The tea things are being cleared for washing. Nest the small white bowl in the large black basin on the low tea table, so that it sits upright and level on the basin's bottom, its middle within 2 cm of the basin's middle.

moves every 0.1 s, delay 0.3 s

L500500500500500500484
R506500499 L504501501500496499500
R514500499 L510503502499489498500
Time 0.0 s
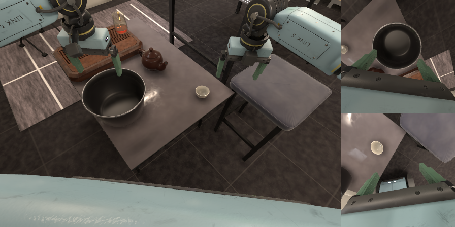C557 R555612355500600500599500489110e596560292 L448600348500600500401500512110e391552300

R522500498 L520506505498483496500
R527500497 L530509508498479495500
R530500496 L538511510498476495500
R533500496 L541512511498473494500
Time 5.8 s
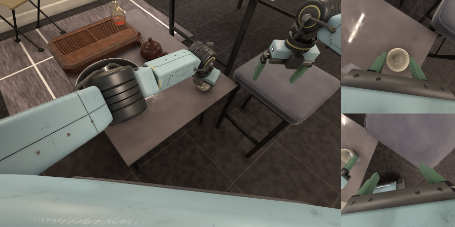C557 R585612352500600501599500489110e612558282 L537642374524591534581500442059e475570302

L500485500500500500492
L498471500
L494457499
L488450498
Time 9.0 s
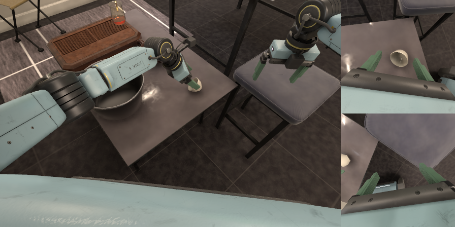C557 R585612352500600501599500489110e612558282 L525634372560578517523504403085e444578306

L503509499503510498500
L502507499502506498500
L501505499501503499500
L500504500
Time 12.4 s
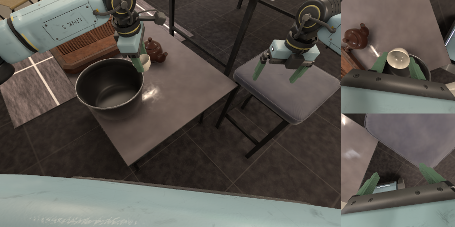C557 R585612352500600500599500489110e612558282 L475603362510599514491515402057e410557310

L468514494501500510500
L481515496
L492512498
L498507500
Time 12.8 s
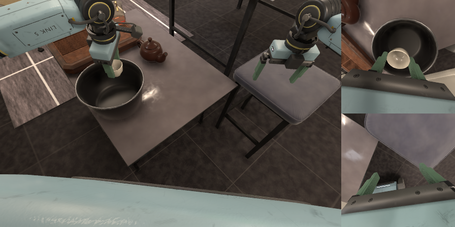C557 R585612352500600501599500489110e612558282 L453606357489598515488514402057e399554305

hold
L500500500
hold
L500501500
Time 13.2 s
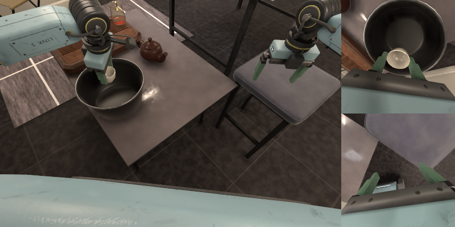C557 R585612352500600501599500489110e612558282 L448611356485598516487514402057e396555303

L501509500
L501520500
L501534500
L502542500
L501542499
L500537500
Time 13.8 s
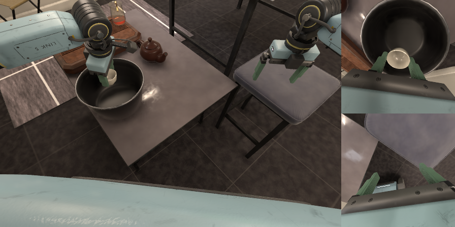C557 R585612352500600501599500489110e612558282 L448616356485598516487514402057e397557303

L500530500
L500523500
L500515500
L500509500
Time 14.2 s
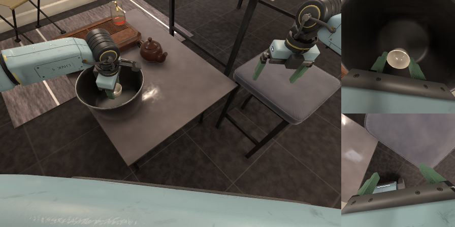C557 R585612352500600501599500489110e612558282 L448633356485598516487514402057e400565301

hold
L500501500
hold
hold
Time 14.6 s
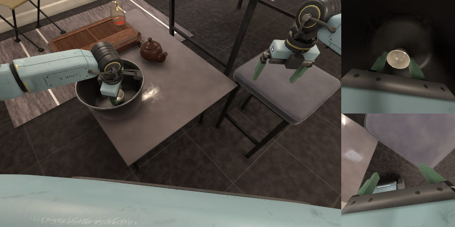C557 R585612352500600501599500489110e612558282 L448641356485598516487514402057e401568301

hold
L500501500
L500503500
L500504499
L500500500
hold
L500500500
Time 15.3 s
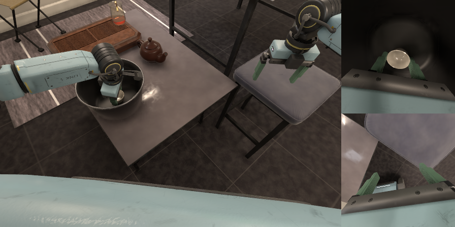C557 R585612352500600501599500489110e612558282 L448641356485598516487514402057e402568301

hold
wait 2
L500500499500500500526
hold
hold
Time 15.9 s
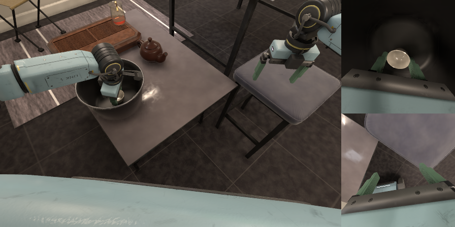C557 R585612352500600501599500489110e612558282 L448641356485598516487514402057e402568301

hold
L500497500
L500488500
L500475501
